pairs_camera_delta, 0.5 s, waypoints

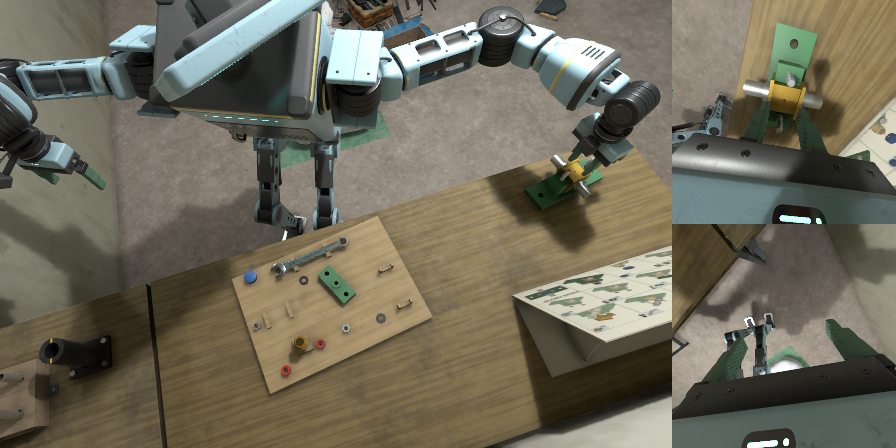R -589 -97 895, 8 42 90, -98 -11 14, 110. L 599 -147 966, 8 42 90, 44 80 -41, 38. Base. Camera 973, -8 -41 -91

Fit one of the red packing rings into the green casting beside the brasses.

R: position x=+0 y=+0 z=+0 | L: position x=-102 y=+48 z=-45 rotation rx=+0.9 ry=+2.6 rz=+5.9 grip=-2 | base forward=+0 left=+0 turn_left=+0.0
